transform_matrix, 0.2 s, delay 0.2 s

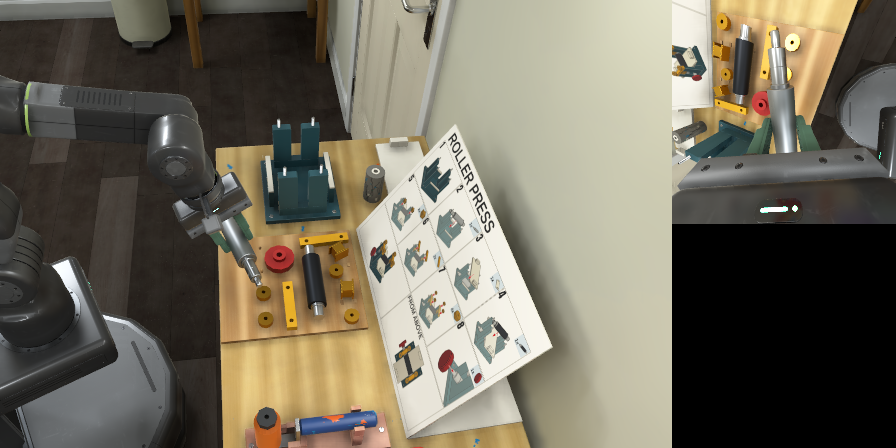R 421 -221 108, 28 -12 -95, -95 7 -29, 33. Base. Camera 198 -833 937, 37 52 -77, 85 -52 5
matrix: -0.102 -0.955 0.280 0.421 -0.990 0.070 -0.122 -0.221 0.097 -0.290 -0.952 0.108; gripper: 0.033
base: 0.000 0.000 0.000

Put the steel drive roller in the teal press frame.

matrix: 0.500 -0.813 0.299 0.453 -0.821 -0.555 -0.136 -0.201 0.276 -0.177 -0.945 0.164; gripper: 0.000
